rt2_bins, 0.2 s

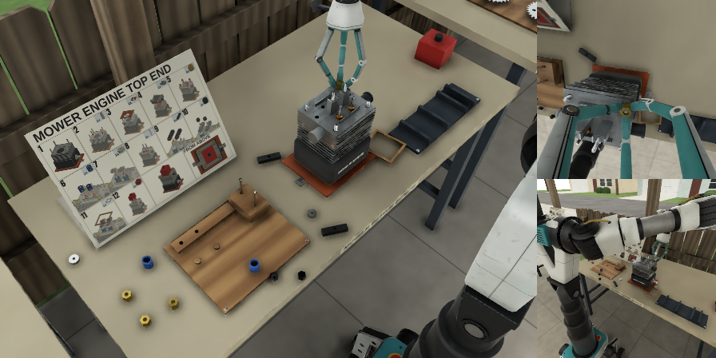R 529 -303 201, -14 15 -98, -50 -87 -6, 14, tips 0 -13 198, 12 6 198, -12 6 199. Base. Camera 55 532 1024, 40 -47 -79, -77 -64 0

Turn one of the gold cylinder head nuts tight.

0 128 128 128 128 129 122 234 128 123 129 134 132 130 122 132 130 128 128 128
